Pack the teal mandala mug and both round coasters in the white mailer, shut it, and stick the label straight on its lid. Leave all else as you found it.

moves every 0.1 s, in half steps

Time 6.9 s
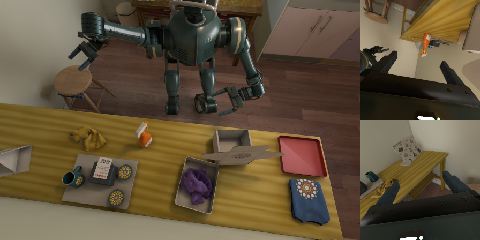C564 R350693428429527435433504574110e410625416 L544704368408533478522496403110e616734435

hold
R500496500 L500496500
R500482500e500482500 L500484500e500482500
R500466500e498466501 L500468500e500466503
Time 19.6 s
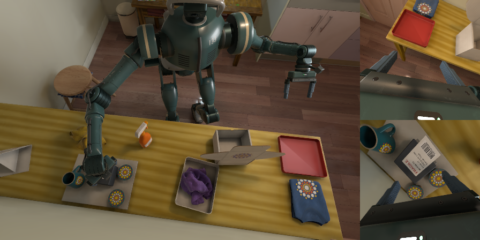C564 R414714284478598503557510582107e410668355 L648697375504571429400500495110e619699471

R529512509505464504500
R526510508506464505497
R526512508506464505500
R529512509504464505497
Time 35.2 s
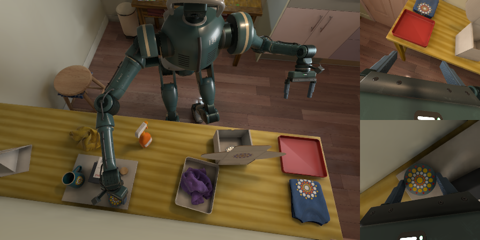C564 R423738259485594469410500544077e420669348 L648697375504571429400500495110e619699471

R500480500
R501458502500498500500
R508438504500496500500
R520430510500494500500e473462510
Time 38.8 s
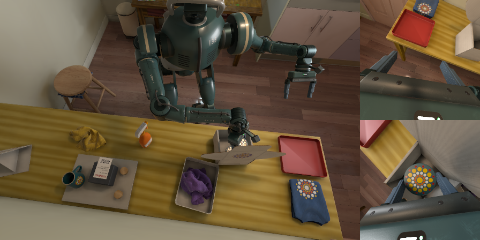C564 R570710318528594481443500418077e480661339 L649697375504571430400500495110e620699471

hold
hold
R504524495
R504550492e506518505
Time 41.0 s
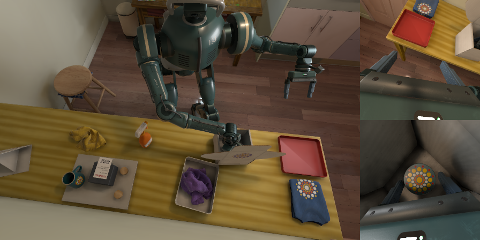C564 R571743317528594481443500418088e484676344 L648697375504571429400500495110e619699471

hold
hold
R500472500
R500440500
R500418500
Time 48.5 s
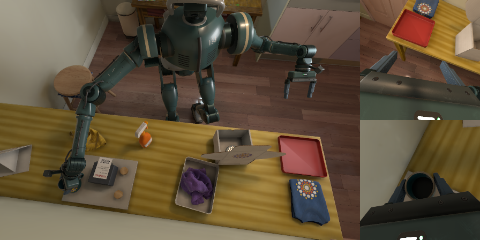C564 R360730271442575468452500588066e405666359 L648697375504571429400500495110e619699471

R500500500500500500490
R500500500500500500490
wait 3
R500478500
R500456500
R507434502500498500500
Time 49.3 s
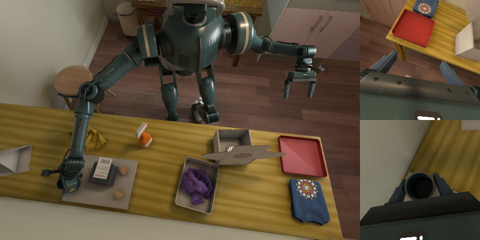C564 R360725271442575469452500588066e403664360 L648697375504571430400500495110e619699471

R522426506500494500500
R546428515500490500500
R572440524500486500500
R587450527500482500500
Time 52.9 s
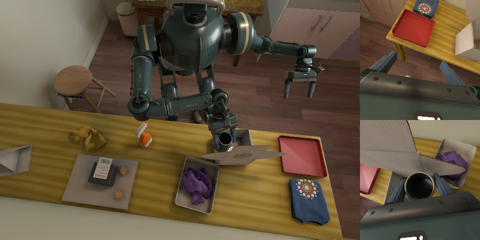C564 R552691311524576440407500463066e464653335 L648697375504571430400500495110e620699471

R603526508500476500500
R589522506499480498500
R571516505499484498500
R538510501500490500500
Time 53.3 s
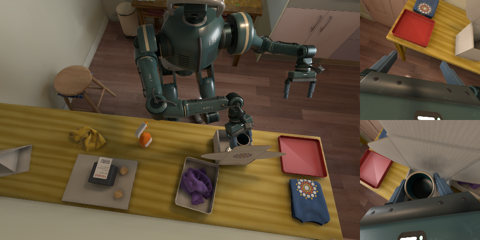C564 R572697313533576444414500449066e478656338 L649697375504571430400500495110e620699471

R510502500
hold
hold
hold
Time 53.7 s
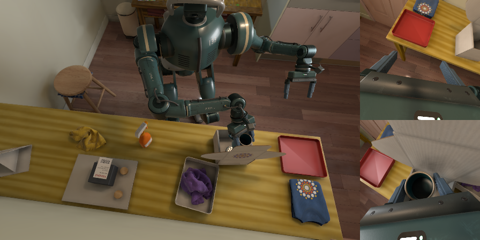C564 R573697313534576444415500448066e479656338 L648697375504571429400500495110e620699471

hold
R500520503
R498546507
R498570504
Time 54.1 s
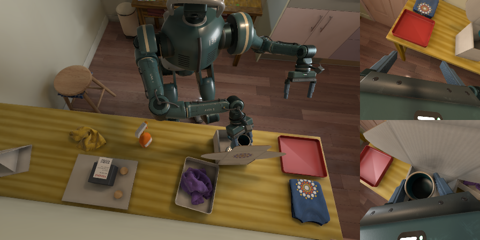C564 R573704313534576444415500448066e479659339 L648697375504571429400500495110e620699471

R498580501
R498584501
R500580503
R501562502
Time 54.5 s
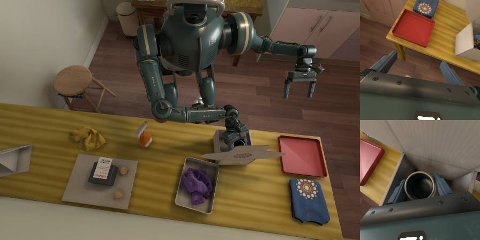C564 R573722314534576444415500448066e480668340 L648697375504571430400500495110e620699471

R500542500
R498528501
R500520503
R500510500
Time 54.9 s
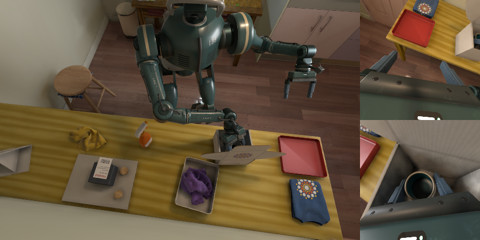C564 R573728314534576444415500448066e480672342 L648697375504571429400500495110e620699471

hold
hold
R500500500500500500518
R500498500
hold
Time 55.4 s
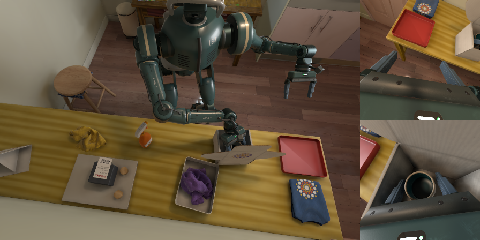C564 R573728314534576444415500448080e480672342 L648697375504571429400500495110e620699471

hold
hold
R500472500
R498442501
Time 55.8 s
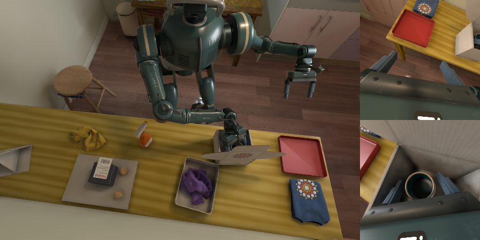C564 R573726313534576444415500448084e480671341 L648697375504571429400500495110e620699471

R494418499503502498500
R487410500505504494500
R472424499511508484500
R459446498519514478500
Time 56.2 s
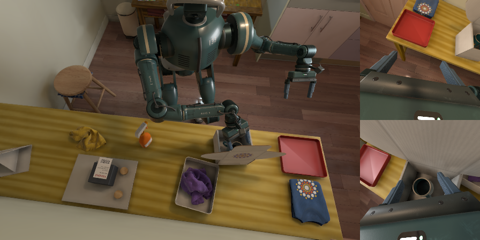C564 R570708314537576447413508451084e474664338 L649697375504571429400500495110e620699471

R453464497522516476500
R452474499522516476500
R450480500523516478500
R452482499525516479500
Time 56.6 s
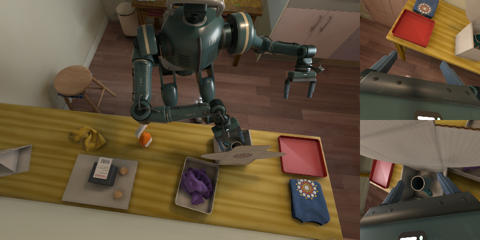C564 R560702313544577454412528463084e459665337 L648697375504571429400500495110e619699471

R452480499526518481500e442502503
R452480499527518483500
R453480497527516483500
R453480497528518484496
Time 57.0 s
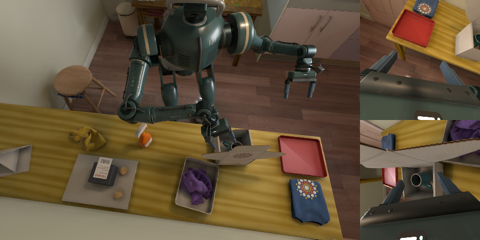C564 R548697313551578464414549485084e446666338 L648697375504571429400500495110e619699471

R452478496528518484500
R454480495528518487496
R456480491528518487500
R456478491529520489496
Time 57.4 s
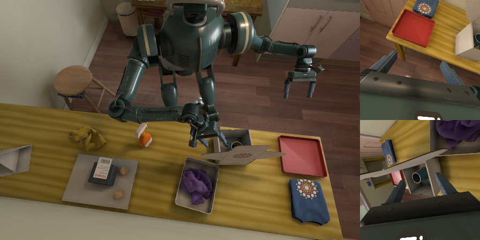C564 R538692312555579474420559509076e436667341 L648697375504571429400500495110e619699471

R456480491530520490500
R459480488528520491494
R459478485528520491500
R459478485528520491494
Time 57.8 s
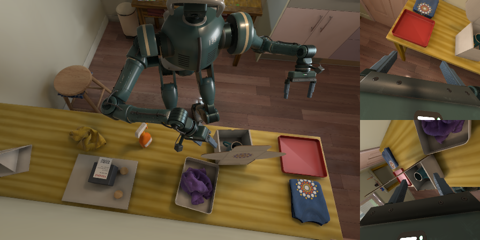C564 R528687309558580482428560535066e429666343 L648697375504571429400500495110e619699471

R459478485530520493500
R460478483528520494493
R461478481529520496500
R463478480529522496493
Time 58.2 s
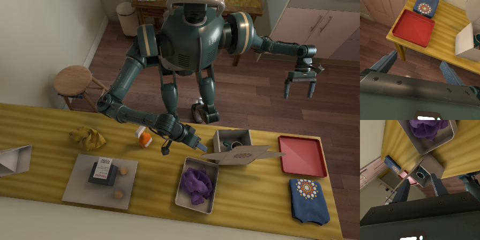C564 R519682306560580491438553558053e425665345 L648697375504571429400500495110e619699471

R463478480529522496500
R461478481529520499492
R461478481529520499500
R464478482529520499496
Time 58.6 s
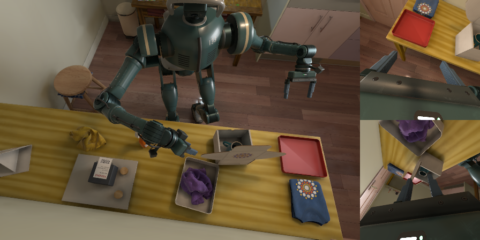C564 R511677301561579499451539578038e423663345 L648697375504571429400500495110e619699471

R468482484526518501500
R476486488520514503500
R487490492511508502500
hold
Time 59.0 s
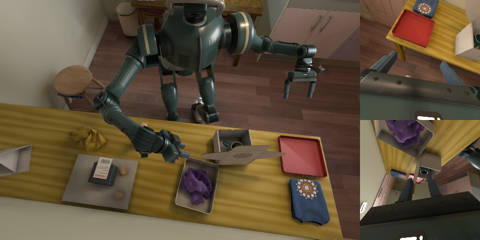C564 R505674298561579505459526588034e423660345 L648697375504571429400500495110e619699471

hold
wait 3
R501502502
hold
hold
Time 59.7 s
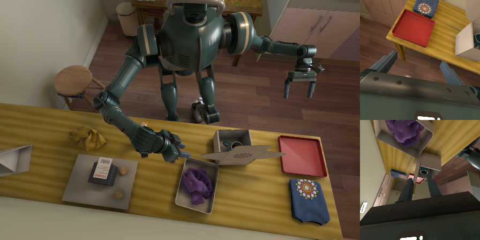C564 R505674299561579505459526588034e423661345 L648697375504571429400500495110e619699471

hold
B499501499
B498505497
B497511495
B496516492
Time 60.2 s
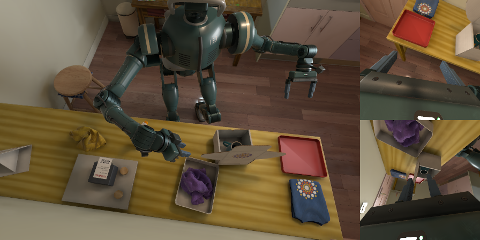C564 R506674300561579504460526588034e424661347 L650697375503571429400500495110e622699471

B494521489
B493526487
B492529485
B492532484
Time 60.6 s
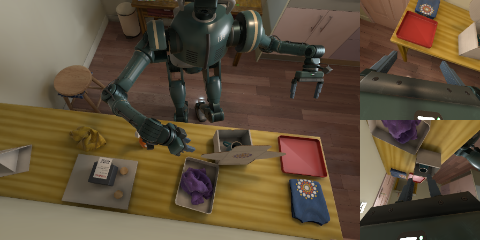C564 R511674305561579502463526589034e431661355 L658697375500571429400500499110e633699472

B491534483
R500500500 B491535482
B491535482
B491535482
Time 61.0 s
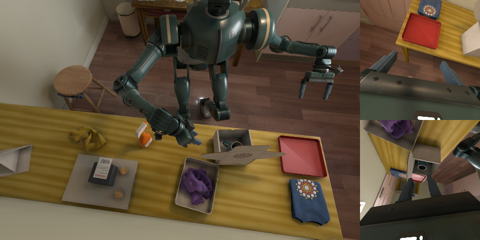C564 R518674312561579499468526591034e441661366 L669697374497571429400500505110e649699472

B491534483
B492531484
B493528485
B494524487
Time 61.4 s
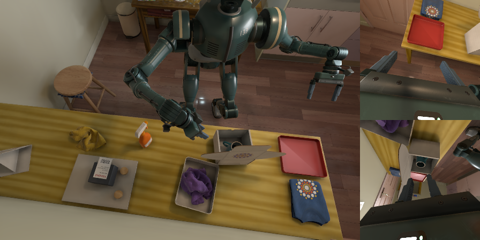C564 R525674318561579496473526593034e451661376 L678697372493571430400500510110e664699471

B495520490
B496515493
B497509495
B498504498
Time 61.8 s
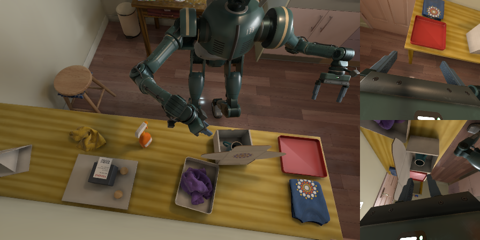C564 R529674321560579494475526593034e456661381 L683697371491571430401500512110e672699470

hold
hold
hold
hold
R498500494503502500500 L482496483500510500490
